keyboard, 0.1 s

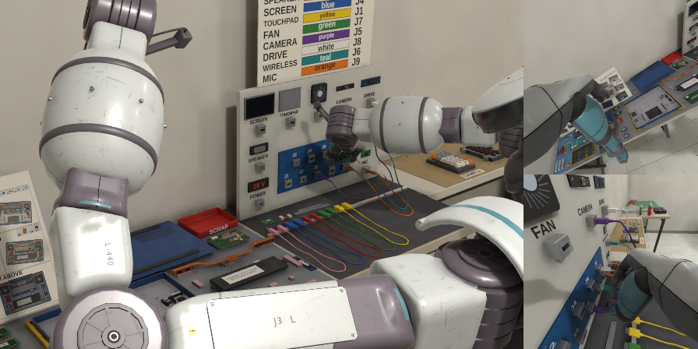R 223 765 1984, -34 82 46, 81 1 59, 0, tips 24 45 133, 27 72 135, 9 55 78. L -241 405 1097, 0 100 0, 63 0 -78, 119, tips 21 14 152, 30 -130 154, 6 -130 154. Base. Camera 887, 1 38 93, 100 -1 0

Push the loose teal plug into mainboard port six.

R> w1
